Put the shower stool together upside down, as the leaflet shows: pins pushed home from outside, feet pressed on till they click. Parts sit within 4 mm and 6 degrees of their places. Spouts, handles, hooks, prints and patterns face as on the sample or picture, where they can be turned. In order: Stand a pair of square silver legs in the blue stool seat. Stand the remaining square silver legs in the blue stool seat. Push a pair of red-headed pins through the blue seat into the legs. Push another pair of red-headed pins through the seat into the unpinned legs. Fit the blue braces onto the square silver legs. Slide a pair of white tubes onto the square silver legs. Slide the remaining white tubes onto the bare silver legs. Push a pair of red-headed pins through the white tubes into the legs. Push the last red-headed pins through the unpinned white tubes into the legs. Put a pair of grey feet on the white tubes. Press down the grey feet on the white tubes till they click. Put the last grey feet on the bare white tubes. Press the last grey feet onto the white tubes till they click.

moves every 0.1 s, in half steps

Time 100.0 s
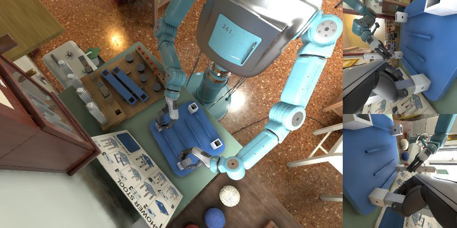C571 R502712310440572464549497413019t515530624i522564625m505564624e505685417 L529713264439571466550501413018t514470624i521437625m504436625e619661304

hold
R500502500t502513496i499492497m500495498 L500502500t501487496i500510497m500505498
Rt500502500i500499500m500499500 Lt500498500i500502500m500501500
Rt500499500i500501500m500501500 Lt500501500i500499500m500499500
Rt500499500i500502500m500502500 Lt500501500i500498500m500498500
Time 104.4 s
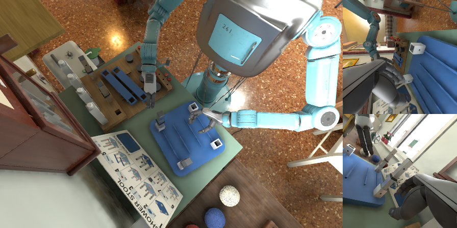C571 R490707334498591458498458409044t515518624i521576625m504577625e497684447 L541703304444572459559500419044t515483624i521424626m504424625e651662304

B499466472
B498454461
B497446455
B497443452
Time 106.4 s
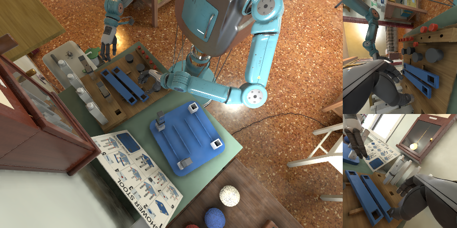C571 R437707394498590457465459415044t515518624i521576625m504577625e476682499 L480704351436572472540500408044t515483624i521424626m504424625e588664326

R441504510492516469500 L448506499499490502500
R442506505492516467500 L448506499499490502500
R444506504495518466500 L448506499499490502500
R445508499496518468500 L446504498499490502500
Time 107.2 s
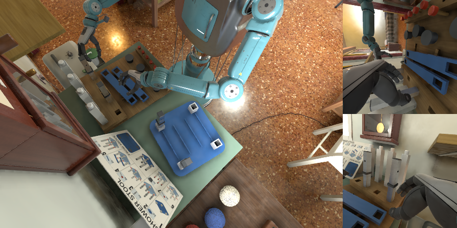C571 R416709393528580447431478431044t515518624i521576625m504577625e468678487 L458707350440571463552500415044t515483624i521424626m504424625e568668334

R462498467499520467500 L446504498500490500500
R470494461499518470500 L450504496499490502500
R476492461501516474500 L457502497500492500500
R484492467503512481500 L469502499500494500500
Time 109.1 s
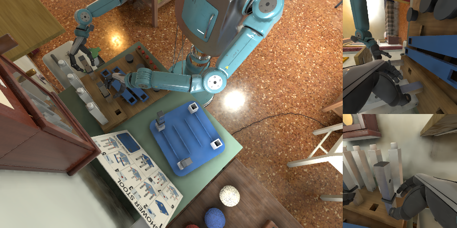C571 R410711378540571442417500444044t515518624i521576625m504577625e464672469 L442712346444571458560500420044t515483624i521424626m504424625e552667343

R517530475500502500500 L476528482
R514524481 L481522486
R508514488 L489514491
L497506497
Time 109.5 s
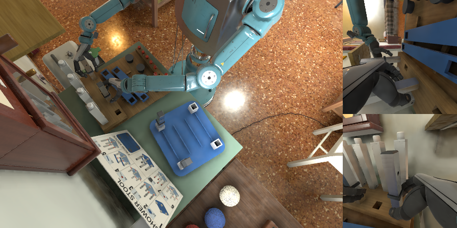C571 R413716374539571441417500444044t515518624i521576625m504577625e466673466 L438716343444571457560500420044t515483624i521424626m504424625e547665346

R500500500
Rt500502500i500497500m500498500 Lt500497500i500504500m500503500
Rt500508500i500492500m500492500 Lt500492500i500510500m500508500
R500500500t500512500i500488500m500488500 Lt500488500i500513500m500512500
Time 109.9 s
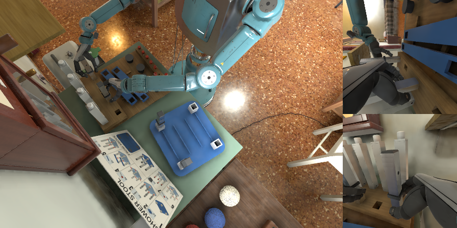C571 R413716374539571441417500444038t515520624i521573625m504574625e466674466 L438716343444571457560500420037t515480624i521428626m504427625e547665346

Rt500511500i500488500m500488500 Lt500489500i500507499m500512500
Rt500509500i500494500m500495500 Lt500491500i500507499m500505500
Rt500498500i500499500m500495500 Lt500501500i500502500m500502500
Rt501506498i500494498m500498499 Lt501494498i500508498m500503498
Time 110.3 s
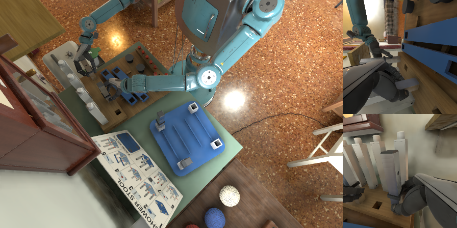C571 R413716374539571441417500444022t515527625i521564626m504564626e466673466 L438716343444571457560500420022t515472625i521436626m504435626e547665346

Rt502515495i499488496m500495498 Lt502485495i499513496m501506497
Rt502524492i499484495m500494497 Lt502477492i499516494m501508496
Rt502522493i499485495
Rt502522493i499484495m501492497 Li499516494m500508497
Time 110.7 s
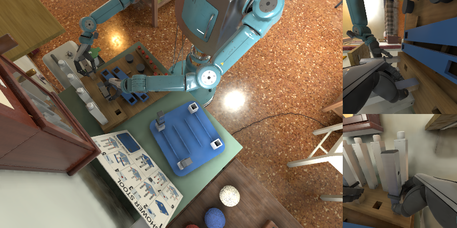C571 R413716374539571441417500444019t515529624i521563625m504564625e466674466 L438717343444571458560500420019t515471624i521437625m504437625e547665346

hold
hold
hold
R500480500 L500480500
R500460500 L500460500
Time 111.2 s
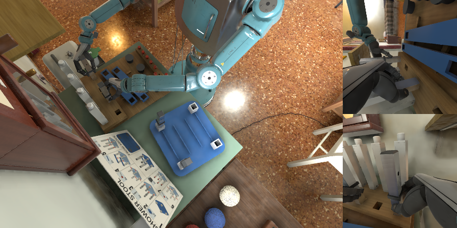C571 R413715374539571441417500444019t514529624i520562626m505563625e466674466 L438716343444571458560500420018t516471624i521437625m504437625e548665346

R500444500498502496500 L500438500500498500500
R507444501499504492500 L505430504501492496500
R526458501498510485500 L520432507502482491500
R550478501500514479500 L540442511502472489500
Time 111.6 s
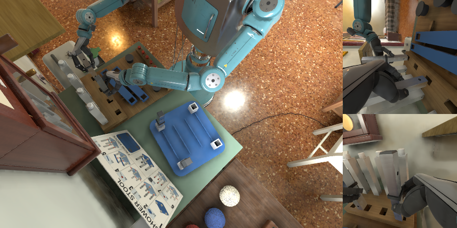C571 R417704374542567439414506449019t514529624i520562626m505563625e465674470 L441701344451574454567498426018t516471624i521437625m504437625e550662341

R575492499504516480500t504523492m500493497 L563454516501464490500
R589490495512516484500 L578462520500460494500
R585480494518514489500 L578470520498462499500
R570468492520512496500 L568476520497466500500
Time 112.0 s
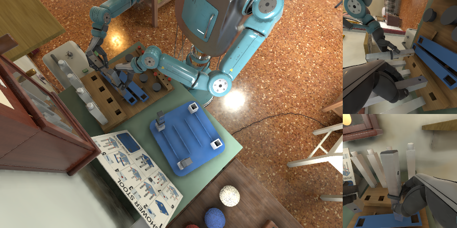C571 R434701373541569441411519460019t515529624i520562626m504563625e471680474 L457694347467575442584495446018t516471624i521437625m504437625e558667339

R545466494517508499500 L548482515497474500500
R524470497513506501500 L528488511499482502500
R508482499507502501500 L513494506
hold
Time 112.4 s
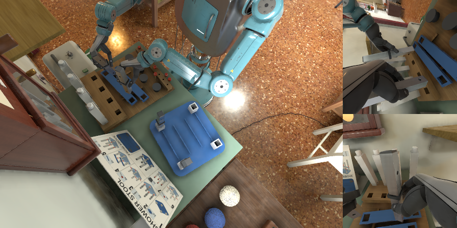C571 R438697373539574445409522465019t515529624i520562626m504563625e471680472 L462692349473574438589495456018t516471624i521437625m504437625e560670340

hold
R500498500
hold
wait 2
R503498500
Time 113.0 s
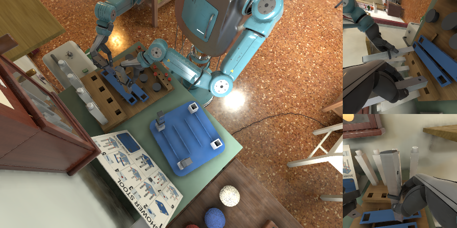C571 R438696373539574445409522464019t515529624i520562626m504563625e471680472 L462692349473574438589495455018t516471624i521437625m504437625e560670340

hold
hold
R500500500
hold
hold
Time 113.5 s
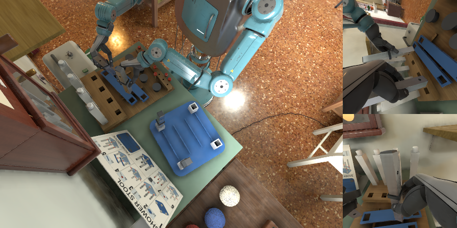C571 R438697373539574445409522464019t515529624i520562626m504563625e471680472 L462692349473574438589495455018t516471624i521437625m504437625e560670340

B498503504
Lt500478493m500507498 B492509516
B484516532
B475524547
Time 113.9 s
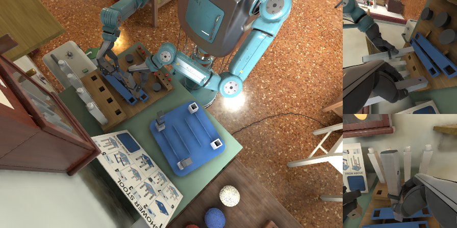C571 R446697366542573447411522460019t515529624i520562626m504563625e475680466 L471692343476574437591495460019t515471624i521437625m504436625e570670339

B469530558
L504496501500500500500 B465533565
L501498502 B464534568
B465533566
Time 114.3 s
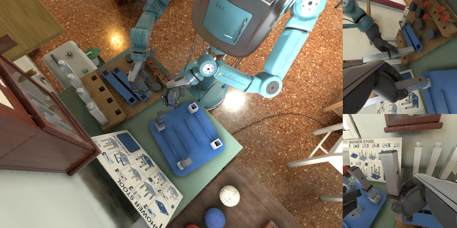C571 R490697341552574457422522442019t515529624i520562626m504563625e493680447 L519692324491574434598495480019t514471624i521437625m504437625e610670340

B468529560
B474524549
B482518535
B491510519
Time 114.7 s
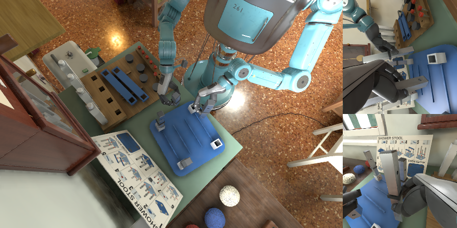C571 R519696330557574464430521432019t515529624i520562626m504563625e509680435 L550692318499574433600495494019t514471624i521438625m504437625e642670347

hold
hold
hold
hold
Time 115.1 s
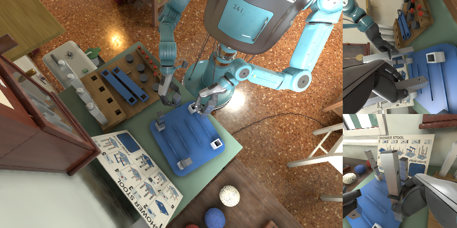C571 R518697330558574465430522432019t515529624i520562626m504563625e510680434 L550692318500574433600495494019t514471624i521437625m504437625e643670348

hold
Lt502478492i500516495
hold
hold
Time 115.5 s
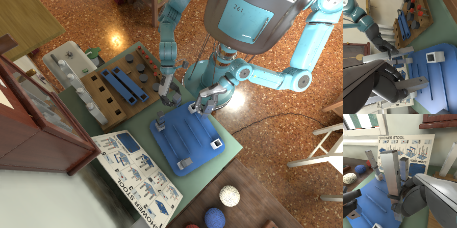C571 R518697330558574465430522432019t515529624i520562626m504563625e510680434 L550692318500574433600495494019t514471624i522438626m504436626e643670348

R512494503501504502500 L510498493500494500500
R524490504503510505500 L519500484498486501500
R541488507500514509500 L528502471496478502500
R550488507498518510500 L534504459496472502500
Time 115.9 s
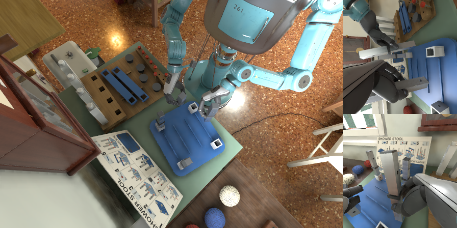C571 R524695331551576461424519437019t515529624i520562626m504563625e513681434 L554692313507573432600496505019t514471624i522438626m504436626e644671348

R557490508495520509500 L537508447496468502500
R558494510492520511500 L538510440496464502500
R556498511487518511500e530520512 L535512434495462503500
R552504511484516508500e517514516 L532512433495464503500t503478492m500508496
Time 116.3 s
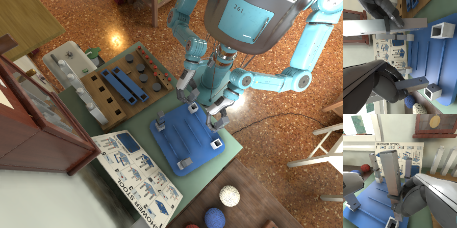C571 R536694332540576449415509448019t515529624i520562626m504563625e521686435 L563695300523571434595498531019t514471624i522438626m504436626e644672349

R543510510481512507500e516516523 L529514437495468503500
R536510509480510505500e515516526 L526512443495470503500
R526510508484506503500e504510522 L521508456495478503500
R517508507487504502500e497504517 L513504472496486502500
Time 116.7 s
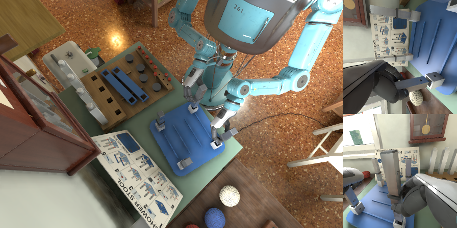C571 R542696334533570437412500453019t515529624i520562626m504563625e523689440 L568697289534570437587500548018t515471624i522438626m503437625e642671349

L507502488498492501500
hold
hold
hold
hold
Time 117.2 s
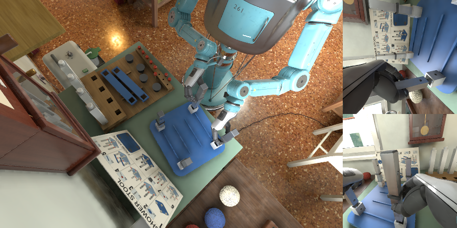C571 R543696334533569436412499453019t515529624i520562626m504563625e523689441 L569698288536570438586501551018t515471624i522438626m503437625e642671349

hold
R498498501 L498498501
R496498502 L496498502
hold
hold
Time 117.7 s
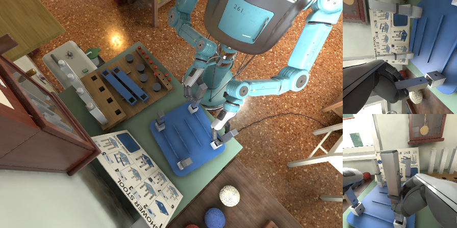C571 R542696334533569436412499453019t515529624i520562626m504563625e523689441 L568698288536570438586501550018t515471624i522438626m503437625e641671349

hold
R503508501 L502506499501500502500
R503518501 L504516498504500503500
R503522501 L504520498504500503500
R500520500 L500520500
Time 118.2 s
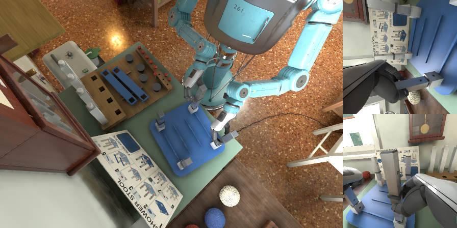C571 R543700334533569436412499453019t515529624i520562626m504563625e523690442 L569700288535571439586501551018t515471624i522438626m503437625e642672350

R500518500 L498520501
R500518500 L498518501
R500512500 L500510500
hold
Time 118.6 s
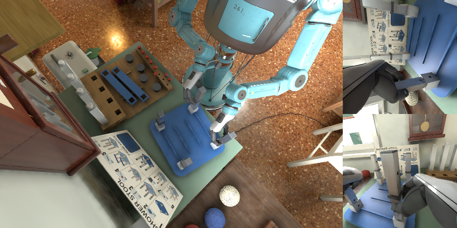C571 R542703334533569436412499453019t515529624i520562626m504563625e524690443 L569704288535572439586501551018t515471624i522438626m503437625e642673351

hold
R501498502503500501500
hold
hold
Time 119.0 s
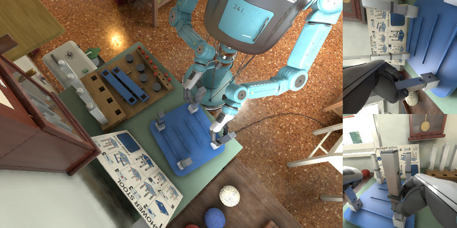C571 R543703334533570437412499453019t515529624i520562626m504563625e524690443 L568704288534572439586501551018t515471624i522438626m503437625e642673351

hold
R500510500 L501510502
R500522500 L501522502
R500532500 L500532500
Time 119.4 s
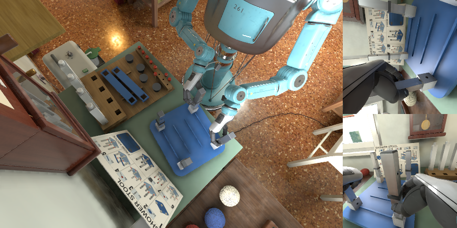C571 R543706334533570437412499453019t515529624i520562626m504563625e525691443 L569707288535572439586501551018t515471624i522438626m503437625e642674351

R500532500 L500530500
R500528500e497502508 L500526500
R501518502 L499520503
R499510503
